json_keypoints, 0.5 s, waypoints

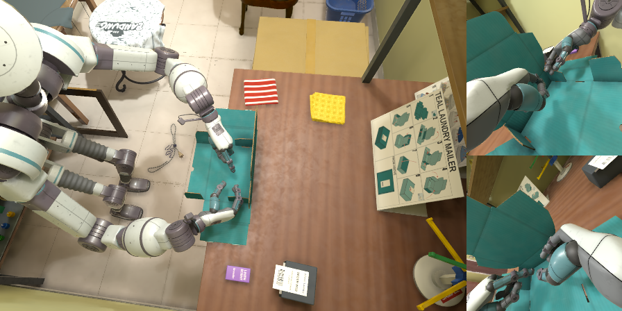R 758 -122 867, 10 98 -17, 95 -15 -29, 28, tips 21 34 153, 30 82 155, 7 82 155. L 721 21 849, 14 -14 -98, -71 67 -20, 0, tips 44 -96 117, 40 -134 151, 8 -50 80. Base. Camera 849 -447 1881, -8 41 -91, 99 12 -3
{"right": {"points": [746.2, -239.5, 887.8, 735.4, -118.4, 873.8, 780.7, -125.4, 860.0], "thumb": [21.2, 33.8, 153.3], "index": [29.6, 82.0, 155.0], "middle": [6.6, 82.1, 154.7]}, "left": {"points": [703.9, 38.0, 966.1, 713.7, 27.7, 846.6, 727.9, 14.2, 850.6], "thumb": [44.0, -95.9, 117.0], "index": [39.8, -133.7, 150.8], "middle": [7.8, -50.3, 80.5]}, "base": [0.0, 0.0, 0.000]}

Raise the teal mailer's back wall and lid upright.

{"right": {"points": [747.2, -238.8, 870.5, 735.1, -117.4, 860.0, 780.4, -124.2, 842.9], "thumb": [21.1, 33.8, 153.3], "index": [29.6, 81.9, 155.0], "middle": [0.5, 84.2, 155.0]}, "left": {"points": [749.3, 51.5, 1040.2, 775.2, 28.6, 924.8, 789.6, 16.9, 932.1], "thumb": [43.9, -95.9, 116.9], "index": [39.7, -135.5, 150.2], "middle": [7.7, -50.4, 80.4]}, "base": [-0.1, -0.1, 0.000]}
